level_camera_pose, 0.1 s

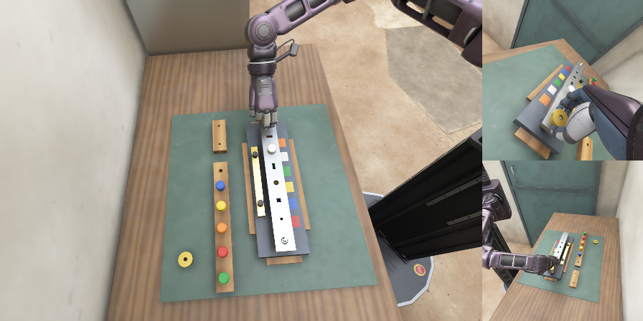R 49 521 391, 0 100 0, 7 0 -100, 23, tips 13 21 104, 20 57 105, 5 57 105, -9 34 53, -18 33 48. Base. Camera 599, -3 89 46, 100 3 0
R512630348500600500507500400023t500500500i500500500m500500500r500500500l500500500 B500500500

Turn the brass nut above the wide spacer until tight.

R512630348500600501497501400008t504530488i498482494m500484493r500500498l501500498
